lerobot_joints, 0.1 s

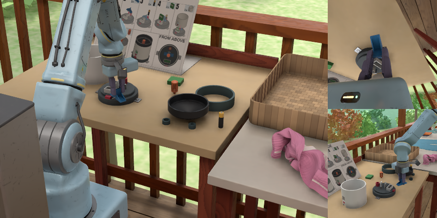R joints -10 36 10 105 -25 49 -47, 535 137 875, -3 -6 -100, -88 48 0, 19. Torso joints 477. Camera -670 -627 1572, 79 39 -47, 44 -90 0
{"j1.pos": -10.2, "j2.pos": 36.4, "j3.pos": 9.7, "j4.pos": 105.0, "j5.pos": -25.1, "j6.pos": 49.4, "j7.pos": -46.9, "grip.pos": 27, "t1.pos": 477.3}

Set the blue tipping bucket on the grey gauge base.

{"j1.pos": -8.6, "j2.pos": 37.2, "j3.pos": 13.0, "j4.pos": 96.8, "j5.pos": -27.9, "j6.pos": 57.6, "j7.pos": -58.2, "grip.pos": 13, "t1.pos": 477.2}
